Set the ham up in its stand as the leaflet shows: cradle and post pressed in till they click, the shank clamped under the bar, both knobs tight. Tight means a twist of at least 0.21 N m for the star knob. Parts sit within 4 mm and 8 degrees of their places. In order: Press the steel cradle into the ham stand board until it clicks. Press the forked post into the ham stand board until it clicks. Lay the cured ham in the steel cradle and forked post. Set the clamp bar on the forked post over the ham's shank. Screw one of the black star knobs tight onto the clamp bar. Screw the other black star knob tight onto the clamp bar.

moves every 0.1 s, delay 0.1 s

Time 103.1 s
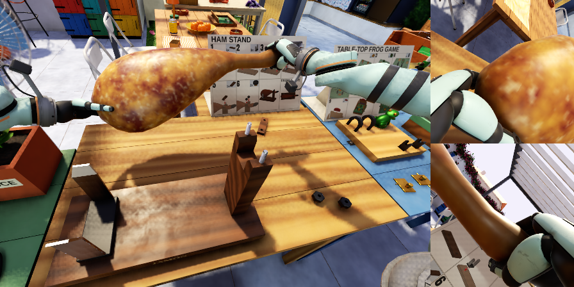C547 R541554384474569568460429558003t513531600i519551602m504541600e612536285 L440574342599503513512435425081t507500605i513403599m500406604e388527249 E479534

R496466474515500500500 L499472492518501503500
R496464473515500500500 L499469492519501504500
R496466472514500500500 L500469491518501504500
R496467472513501500500 L500468490516501503500
R496468474510501500500m500496499 L500466490514501502500
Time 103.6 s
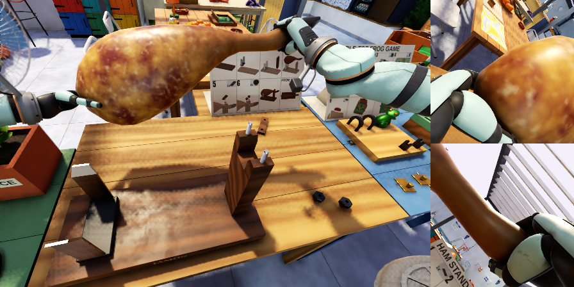C548 R539537374473548584463415537002t513531601i519550602m504541600e616532277 L437565339599502514513458410081t504500605i512403599m499406604e382529242 E479534

R496470477506500499500 L500465487510501502500
R496474480 L501465486
R498482485 L503472489
L505480494
hold
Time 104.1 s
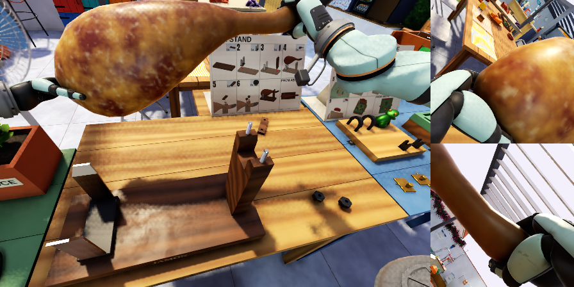C547 R537525366473539588463411528002t513531600i519550602m505541601e617527274 L434556334599501514514466407081t502501604i512403599m499406604e379527236 E479534

hold
hold
B493503500
R501494491500501499500 B482507500
B469512500
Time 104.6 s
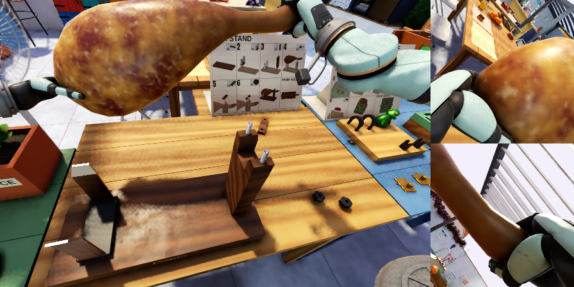C548 R537526366473539588463411528002t513531600i519550602m505541601e617527272 L434556334599501514514466407081t502500604i512403599m499406604e379526234 E479534

B458517500
B451520500
R501492489 B446522500
B444522500
L506487500 B446521500
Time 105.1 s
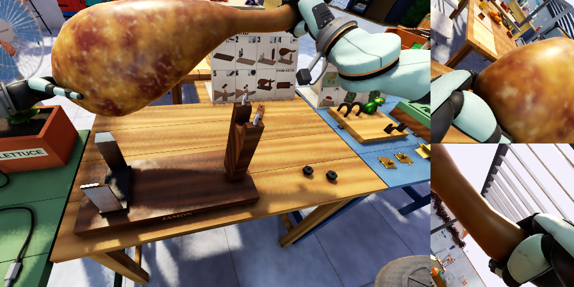C547 R537524365473539588463411528002t513531600i519550602m505541601e617527273 L434555334599501514514467407081t502501604i512403599m499406604e379527235 E479534

B452519500
B460516500
B470512500
B482507500
hold
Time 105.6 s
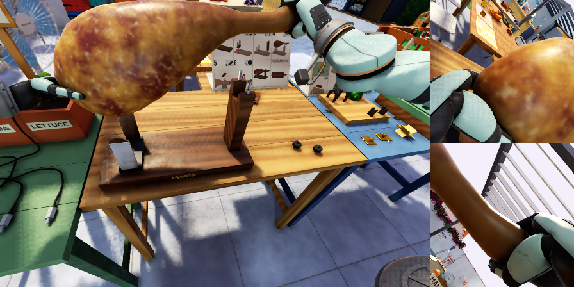C547 R537525367473539588463411528002t513531600i519550602m505541601e616528276 L434556335599501514514467407081t501501604i512403599m499406604e379527237 E479534

hold
Rt506532482i498481492m500496497 Lt512455496m504524502
hold
hold
hold
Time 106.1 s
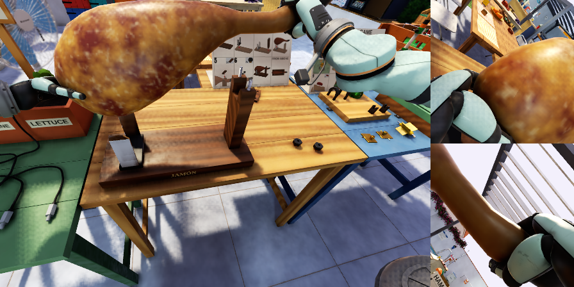C548 R537526366473540588463412529002t512531600i517550602m505541600e617527272 L435556334599501514514466407081t501500604i512403599m499406604e379527234 E479534

hold
hold
hold
hold
R501495493502500501500 L505486496506501502500
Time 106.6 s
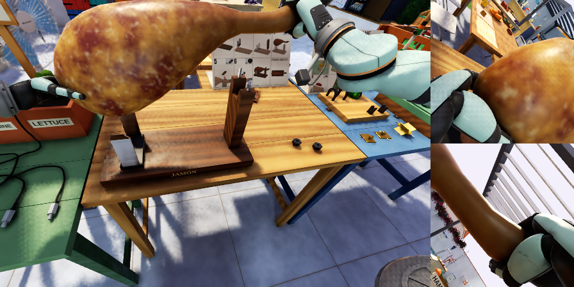C548 R537525366474539588462412528001t512531600i516549602m505540600e617527274 L434556334599501514514466407081t501500604i512403599m499406604e379527235 E479534

R501497491504499502500 L505487494509500503500
R501500492507499502500 L504490494512499505500
R501503494510498503500 L504492494514498505500
R500506495511497504500 L504494495515498505500
R500507495512497504500 L504495496515498506500
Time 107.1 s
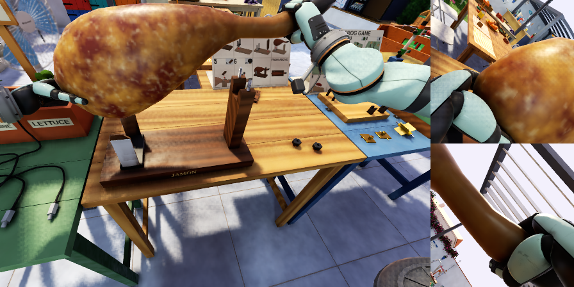C547 R536527366469529591465408517001t512531600i516549601m505540600e617529275 L434558334598503518519478404081t501501604i512404599m498406604e376532234 E479534

R501508495511498504500 L504497495515498506500
R501511494510498503500 L505501494514499505500
R500518494507499502500 L505509494511500503500
R500525495503500501500 L505516495507501502500
R500527496t507532481i501483493m499498499 L505519496
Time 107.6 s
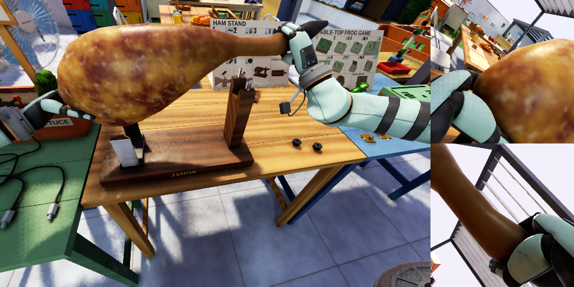C547 R536536366463509592471404497001t512531600i516549601m505540599e617539279 L434566334597506525525497403081t499501603i512405599m498407604e373548231 E479534

R500526496 L505518497
R501522495 L505514496
R501516495 L505508495
R501507495e495511507 L505501495
R500502495e497507505 L505496496
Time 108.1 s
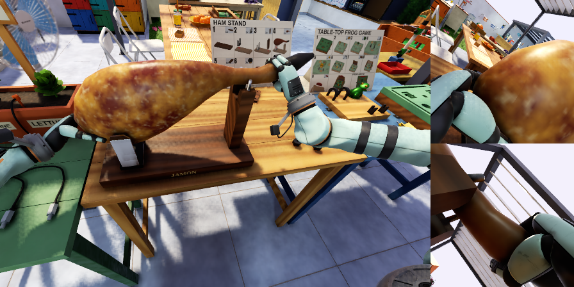C548 R536553365463508592471404496000t512532600i514548601m504540599e617549281 L434582333597506525525498403081t498501603i512405600m498407604e374560232 E479534

R500497495e496505505
L504488497
Rm500499501 L504485497t515454497
hold
R500493496500500501500 L504486496504501502500
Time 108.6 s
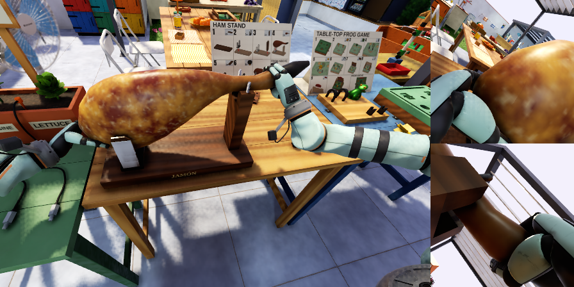C547 R536556366463508592471405496000t512532600i514548601m504540600e616551283 L434586334597506525525498403081t497501603i512405600m498407604e375563233 E479534

R498496497504499502500m500497498 L503488495508500503500
R497499497506498502500 L502491494511499503500
R498500496504498502500 L503493495
R499499496 L504493496
R500499496t507531482m501499500 L505492496504502501500
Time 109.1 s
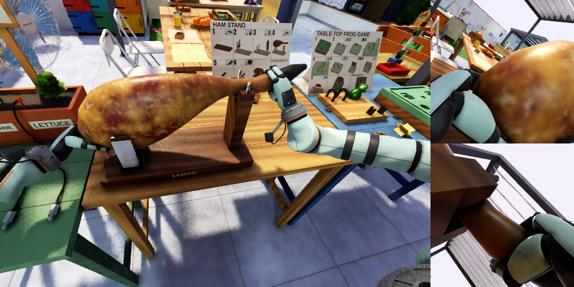C547 R535558366460501591473404489000t512532600i515548601m503540600e615556284 L433588333596506529528505404081t497501603i512405600m498407604e375568231 E479534

R500500496 L505492496
R500500495 L504491496
R500499496m500497498 L504491497
R500498498 L502493499502501501500
R499497499 L500494500500501500500
